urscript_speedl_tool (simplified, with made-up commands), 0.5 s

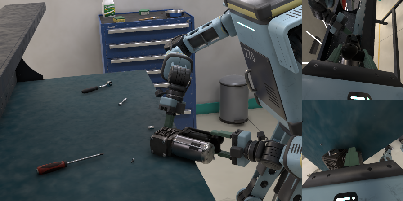R 24 658 1463, -26 90 -34, 52 43 74, 0. L 185 658 1354, -82 0 57, -1 100 -1, 60. Base. Camera 697, -2 34 94, 100 5 0

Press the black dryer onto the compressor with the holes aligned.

right: speedl(in_tool([0.000, 0.000, 0.000, 0.00, 0.00, 0.00]), a=5)
right: rq_move(253)
left: speedl(in_tool([-0.004, 0.001, 0.000, 0.00, 0.00, 0.00]), a=5)
left: rq_move(139)
set_base([0.000, 0.000, 0.000])
